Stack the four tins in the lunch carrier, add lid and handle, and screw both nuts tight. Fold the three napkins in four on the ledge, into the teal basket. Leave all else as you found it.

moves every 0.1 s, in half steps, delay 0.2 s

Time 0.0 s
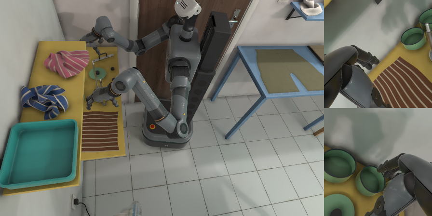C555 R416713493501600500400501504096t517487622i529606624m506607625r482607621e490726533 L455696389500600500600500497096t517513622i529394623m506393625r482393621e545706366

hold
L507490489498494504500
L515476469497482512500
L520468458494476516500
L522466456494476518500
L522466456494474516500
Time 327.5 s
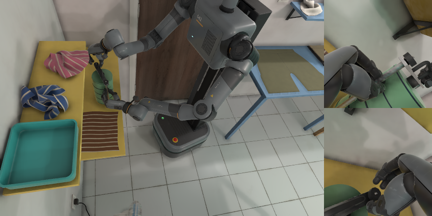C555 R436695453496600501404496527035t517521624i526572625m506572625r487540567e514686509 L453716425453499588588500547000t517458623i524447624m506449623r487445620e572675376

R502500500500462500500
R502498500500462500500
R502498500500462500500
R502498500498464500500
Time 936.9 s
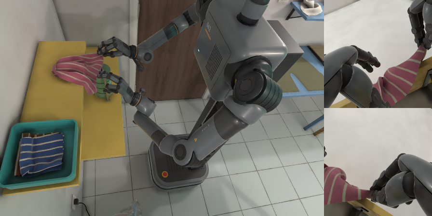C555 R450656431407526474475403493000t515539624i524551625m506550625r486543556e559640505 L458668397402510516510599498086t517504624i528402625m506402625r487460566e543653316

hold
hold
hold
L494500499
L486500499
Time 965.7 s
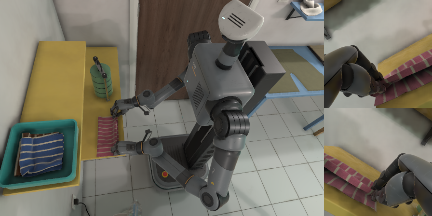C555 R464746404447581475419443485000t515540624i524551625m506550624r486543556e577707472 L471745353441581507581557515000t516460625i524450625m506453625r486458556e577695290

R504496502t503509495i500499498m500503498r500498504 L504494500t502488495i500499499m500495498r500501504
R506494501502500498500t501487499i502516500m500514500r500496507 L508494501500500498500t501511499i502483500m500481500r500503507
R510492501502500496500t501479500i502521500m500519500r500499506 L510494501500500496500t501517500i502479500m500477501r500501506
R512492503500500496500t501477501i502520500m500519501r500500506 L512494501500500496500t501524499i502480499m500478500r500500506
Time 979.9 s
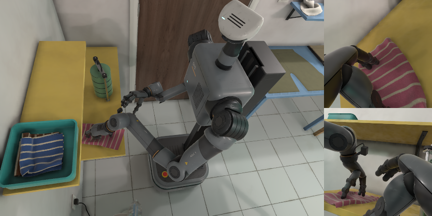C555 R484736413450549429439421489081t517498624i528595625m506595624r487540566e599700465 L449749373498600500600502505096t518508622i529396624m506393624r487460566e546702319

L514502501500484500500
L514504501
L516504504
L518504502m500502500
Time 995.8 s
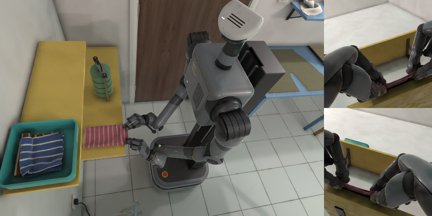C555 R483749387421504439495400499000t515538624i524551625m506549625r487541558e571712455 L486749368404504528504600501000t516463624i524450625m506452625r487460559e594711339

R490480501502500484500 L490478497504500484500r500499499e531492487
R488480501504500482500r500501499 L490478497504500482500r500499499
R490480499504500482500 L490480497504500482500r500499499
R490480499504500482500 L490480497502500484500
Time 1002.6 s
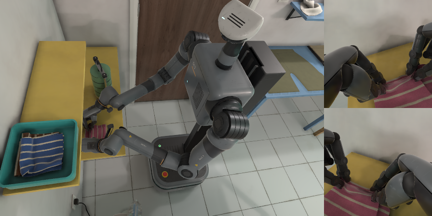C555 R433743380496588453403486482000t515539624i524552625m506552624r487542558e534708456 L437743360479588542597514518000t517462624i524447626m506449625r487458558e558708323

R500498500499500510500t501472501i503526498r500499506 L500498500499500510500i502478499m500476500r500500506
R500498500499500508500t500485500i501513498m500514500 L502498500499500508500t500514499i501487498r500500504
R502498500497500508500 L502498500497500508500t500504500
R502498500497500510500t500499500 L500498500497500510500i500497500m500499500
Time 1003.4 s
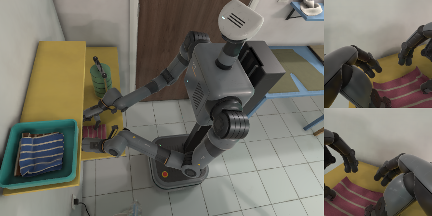C555 R433742380485586451405473482052t517512624i527582625m506581625r487540567e538709456 L437742360468586540595527518053t517488624i527419625m506419624r487460566e562709325

R504498500500500504500 L502498502500500504500
R504498502 L504498500
L504498500
hold
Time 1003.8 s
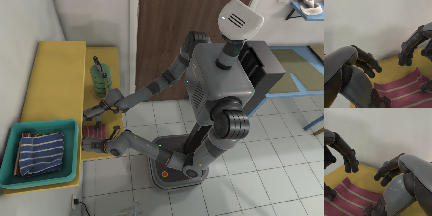C555 R434742380481585451406469483052t517512624i527582625m506581625r487540567e541710456 L437741360465585540594531517052t517488624i527419625m506419624r487460566e564709324

hold
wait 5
R502498500 L500498500
hold
hold
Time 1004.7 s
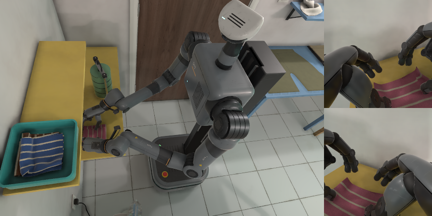C555 R434742380481585451406469483052t517512624i527582625m506581625r487540567e541710456 L438741360465585540594531517052t517488624i527419625m506419624r487460566e564710324

hold
R500506500 L500506502
R500512498 L502512502
R500514498 L502514502
R500514500e495498508 L500512500
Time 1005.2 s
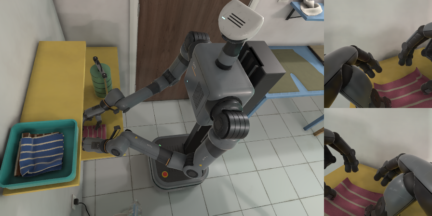C555 R434742380481585451406469483052t517512624i527582625m506581625r487540567e541710455 L437742360465585540594531517052t517488624i527419625m506419624r487460566e564710324

R502514500e493498513 L500512500
R500512500e493498511 L500512502e497498494
L500508502
hold
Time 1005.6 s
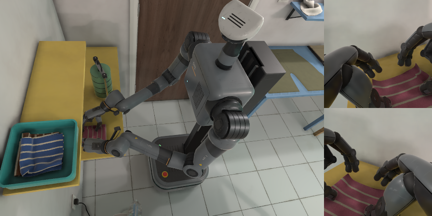C555 R434745379481585451406469483052t517512624i527582625m506581625r487540567e540710457 L438745361465585540594531517052t517488624i527419625m506419624r487460566e564710324

hold
hold
R508500503 L508500501
R518500504 L516500502
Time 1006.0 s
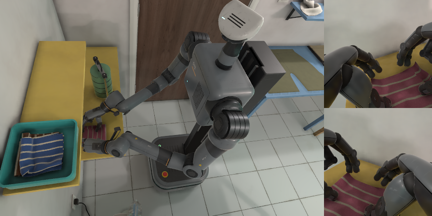C555 R434746379481585451406469483052t517512624i527582625m506581625r487540567e540709457 L438745361465585540594531517052t517488624i527419625m506419624r487460566e564710324

R522500504 L522500504
R522500504 L522500504
R520502504 L520500504
R520502504 L520500504
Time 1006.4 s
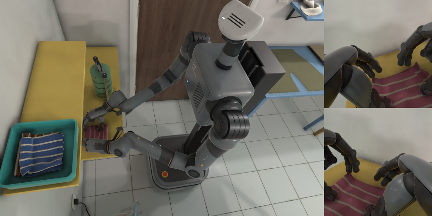C555 R439746380481585451406469483052t517513624i527582625m506581625r487540567e544710458 L442745361465585540594531517052t517488624i527419625m506419624r487460566e568710324

R520502504 L520502504
R520500504 L520500504
R520500502 L522500504
R520500502 L520500504
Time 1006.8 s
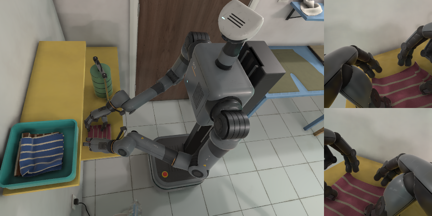C555 R443746381481585451406469483051t517513624i527582625m506581625r487540567e548711459 L446745362465585540594531517052t517488624i527419625m506419624r487460566e572711325

R522500502 L520502504
R522502504 L520500504
R520500504t499498500 L520500504
R520500504 L520500504
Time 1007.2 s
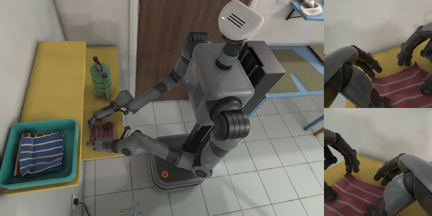C555 R447746382481585451406469483051t517513624i527582625m506581625r487540567e552711460 L450745363465585540594531517052t517488624i527419625m506419624r487460566e576711325

R520502504t499498499 L520500504
R520502504 L522502504
R522500504 L520500504
R522500504 L520500504
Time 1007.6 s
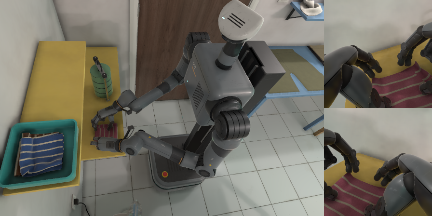C555 R451746383481585451406469483052t517513623i527582625m506581625r487540567e556711462 L454745364465585540594531517052t517487624i527419625m506419624r487460566e580712326

R520500502 L520500504t500500499
R520502502 L520500504
R520500504 L520502504
R520500504t499499501 L520500504
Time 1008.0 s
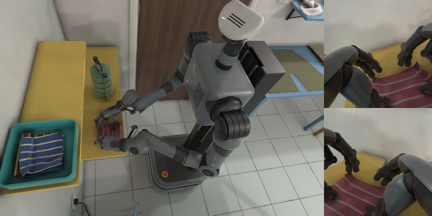C555 R456746384481585451406469483052t517512623i527582625m506581625r487540567e560711462 L459745365465585540594531517052t517487623i527419625m506419624r487460566e585712327

R520502504 L520500504
R520502504 L520500504t500500501
R520502504 L522500504
R520502504 L520500504
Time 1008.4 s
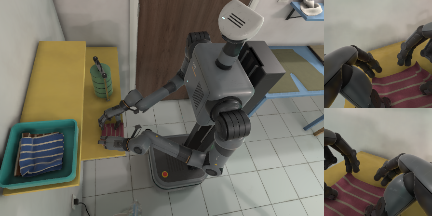C555 R459746385481585451406469483051t516513624i527582625m506581625r487540567e563711463 L462745366465585540594531517052t517487623i527419625m506419624r487460566e588712327

R522502504t500497500 L520502504
R520502504 L518500504
L512500501t500501500
R504502500
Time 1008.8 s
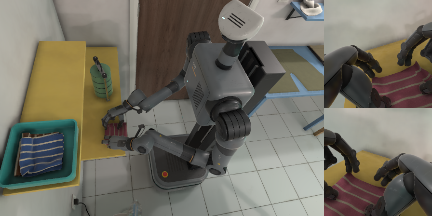C555 R464746386481585451406469483052t517513624i527582625m506581625r487540567e569710464 L467745367465585540594531517051t517487624i527419625m506419624r487460566e593711329

hold
hold
Lt500501499
Rt499497500 Le503500510
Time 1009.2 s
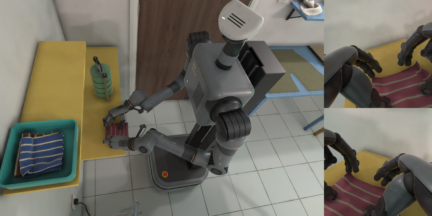C555 R465746386481585451406469483052t517513624i527582625m506581625r487540567e569710464 L468745367465585540594531517051t517487624i527419625m506419624r487460566e593711329

L500502500t499501499e506502525
R500500500t499494500i500502500m500503500 L500498500t500503500i500498500m500497500e507502529
R502488500498500502500t499487500i501508500m500509500 L502486500498500502500t500509500i501492500m500491500e507500509
R504474500498500504500t499481499i501512500m500513500 L504472500498500504500t500514500i501488500m500487500e504498484
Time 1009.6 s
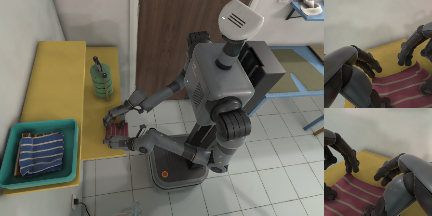C555 R465746386481585451406469483053t517512624i527582625m506581625r487540567e569710464 L468745367465585540594531517053t517488623i527418625m506419624r487460566e594711332

R504466500499500506500t500487499 L504466500500500504500t500511500e503496472
R506466501499500506500t501497500 L508466503499500506500t500505500m500495500e508496483
R520472502497500514500t501503500 L522476504497500514500
R536482506496500524500 L536484506496500524500
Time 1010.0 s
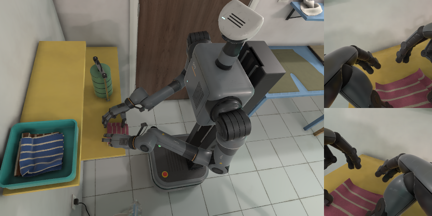C555 R465740386479584450407466483081t516496623i528593625m506594625r487540567e571710465 L469739367462584539592534517077t517501623i528407625m506406624r487460566e595710329

R546484507495500528500 L546486507495500528500
R548486507495500528500 L548486507495500528500
R546486507495500528500 L544488506495500528500
R541490508493500527500 L542492506495500528500
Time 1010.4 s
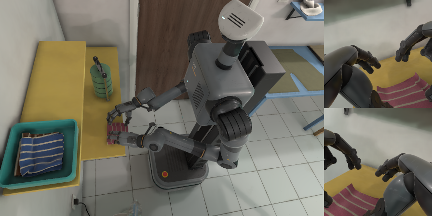C555 R474735387464577447415449484078t517499623i528594625m506594625r487540567e587707461 L477735368447577536585551515078t517500623i528406625m506406624r487460566e609707338

R534500505493500529500 L535502508497500530500
R528512505495500530500 L529514507497500530500
R526520505495500528500 L526520505495500528500e516482546
R526522505493500527500 L526522503495500528500e510488525
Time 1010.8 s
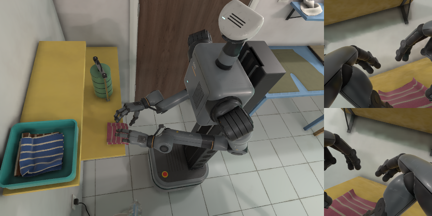C555 R480734389450567445426434486078t517499623i528594625m506594625r487540567e598703455 L483734370434567534574566514078t517500623i528406625m506406624r487460566e617702349

R526520503493500527500 L526520505495500528500e505494511
R526518505495500528500 L526518505495500528500e502500500
R524518502495500528500e496502500 L526520505495500526500e499504490
R524520504495500526500e489508513 L524520504495500526500e494508481
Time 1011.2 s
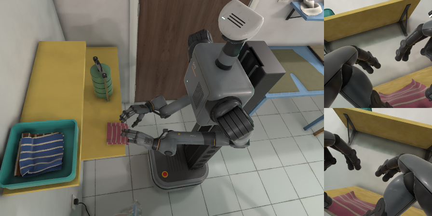C555 R486738390436551442444418490078t517499623i528594625m506594625r487540567e603700447 L489738371420551531556582510078t517500623i528406625m506406624r487460566e620699356

R518522504495500526500e480512518 L516522504495500526500e484514476
R510524503495500526500e470518519 L510522503495502526500e475520469
R506524501495500526500e462522520 L506524503495502526500e469522467
R504524500496500524500e458522520 L504524500495500526500e465524466
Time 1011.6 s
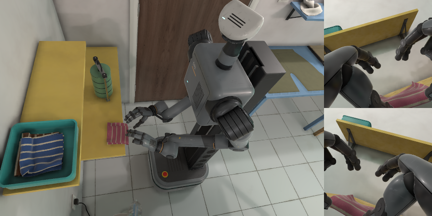C555 R490742390428535441461408493078t517499623i528594625m506594625r487540567e599702450 L493742372411536530539592507078t517500623i528406625m506406624r487460566e617702352

R506524501496498524500e454522520 L504524500496500524500e461522466
R506524501496498524500e450522519 L506522503496500524500e457522466
R506524501495500526500e444520517 L506522503495500526500e453522467
R504524500497500526500e439520512 L504526500495500526500e442522472
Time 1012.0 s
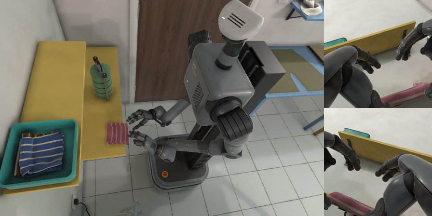C555 R491747391423519439478402497078t517499623i528594625m506594625r487540567e589707454 L494746372406519529521598504078t517500623i528406625m506406624r487460566e609707344

R496534500497500526500e422522500 L496536500495500526500e425522485
R488542499496500524500 L488542501496500524500
R488530501497500514500 L488528499499502514500
L496510500500502504500
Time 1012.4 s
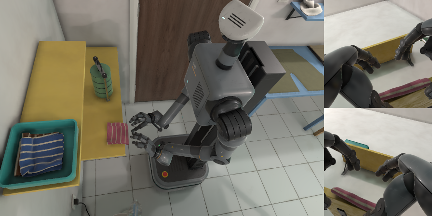C555 R491753391420502439498400500078t517499623i528594625m506594625r487540567e574711453 L494753372404502528502600500078t517500623i528406625m506406624r487460566e594712341

R502500498
hold
hold
hold
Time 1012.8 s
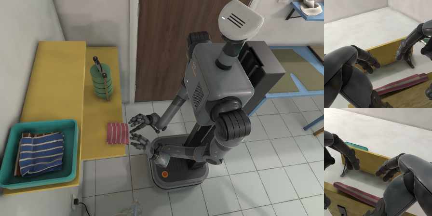C555 R490754390421500439499400501078t517499623i528594625m506594625r487540567e571712451 L494754371404500529500600500078t517500623i528406625m506406624r487460566e591712341

L496500500
R498500500
hold
L500500502
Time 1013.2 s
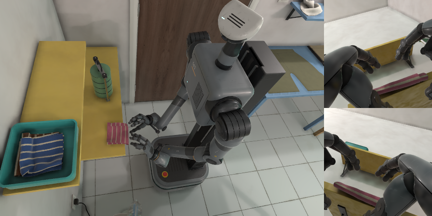C555 R490754390421500439499400501078t517499623i528594625m506594625r487540567e571712451 L493754371404500529500600500078t517500623i528406625m506406624r487460566e591712341

hold
hold
R494500499500500502500 L492500499
R486502497 L484500496
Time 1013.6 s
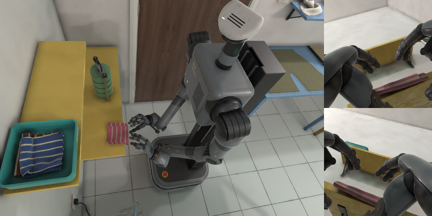C555 R490754390421500439499400501078t517499623i528594625m506594625r487540567e571712451 L493754372404500529500600500078t517500623i528406625m506406624r487460566e591712341

R480502496 L480502496
R480502496 L482502498
R482500496 L482500498
R482500498 L482500496
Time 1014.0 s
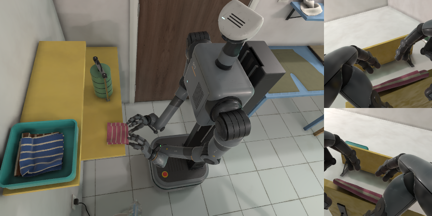C555 R486755390421499439500400501078t517499623i528594625m506594625r487540567e567712450 L489754371404500529500600500078t517500623i528406625m506406624r487460566e587712341

R480498498 L480500496
R482500496 L480500496
R488500497
L496500500
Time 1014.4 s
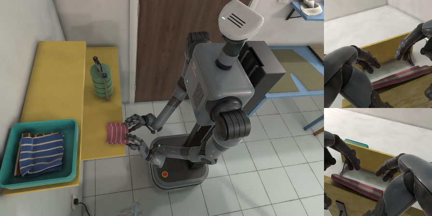C555 R482755389421500439500400501078t517499623i528594625m506594625r487540567e564713449 L485754370404500529500600500078t517500623i528406625m506406624r487460566e584713341

hold
hold
hold
hold
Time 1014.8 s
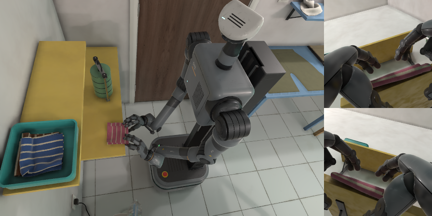C555 R482755389421500439500400501078t517499623i528594625m506594625r487540567e563713448 L485754370404500529500600500078t517500623i528406625m506406624r487460566e583713341

R502500500 L502500500
L504498500
R502500500
hold
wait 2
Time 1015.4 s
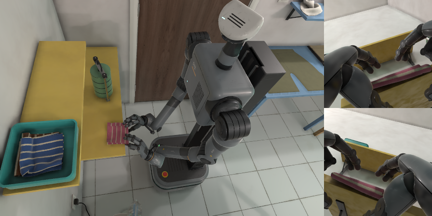C555 R482755389421500439500400501078t517499623i528594625m506594625r487540567e564713449 L485754370404500529500600500078t517500623i528406625m506406624r487460566e584713341

R500498500t500506501i500496500m500495500 Lt500493500i500504500m500505500
L500498500
R500498500t500505500m500495500 Lt500493500i500504500m500505500
R500498500t500503500i500496500m500495500 L500498500t500494500i500504500m500505500
R500498500t500502500m500495500 L500498500t500494500i500504500m500505500
R500496500t500503500i500496500m500495500 L500496500t500495500i500504500m500505500
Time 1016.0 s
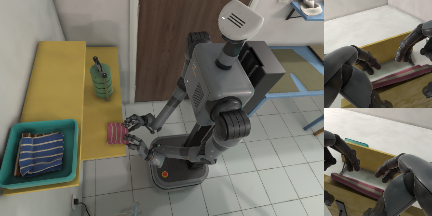C555 R482754389421500439500400501068t517505624i527590625m506589625r487540567e564713449 L485754370404500529500600500066t517493623i527411625m506411624r487460566e584713341

Ri500496500m500495500 Lt500496500i500505500m500505500
R502498500t500503500i500496500m500495500 L502498500t500496500i500505500m500505500
R502498500t500503500i500496500m500495500 Lt500496500i500505500m500505500
R502498500t500504500i500496500m500495500 L502498500t500496500i500505500m500505500
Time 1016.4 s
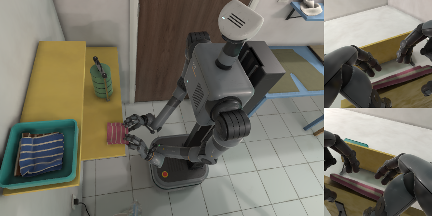C555 R482754389421500439500400501059t517508624i527585625m506583625r487540567e565713449 L485753370404500529500600500054t517487623i527416625m506418625r487460566e585713341

R504498500i500496500m500494500 L502498500t500497500i500505500m500505500
R504498500t500504500i500495500m500494500 L504498500t500497500i500505500m500505500
R504498500t500504500i500495500m500494500 L504496500t500497500i500505500m500505500
R504496500t500504500i499494500m500494500 L504496500t500497500i499505500m500505500
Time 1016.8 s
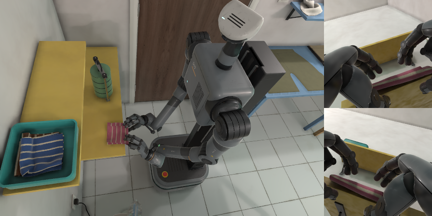C555 R482753389421500439500400501051t517511624i527581625m506577625r487540567e565713450 L485753370404500529500600500044t517483623i526422625m506423625r487460566e585713341

Rt500504500i499494500m500494500 Lt500497500i499505500m500505500
R502498500t499504500i499494500m500494500 L502498500t500497500i499505500m500505500
R502498500t499505500i499494500m500494500 L502498500t500496500i499506500m500505500
Rt500505500i499494500m500494500 L502498500i499506500m500505500
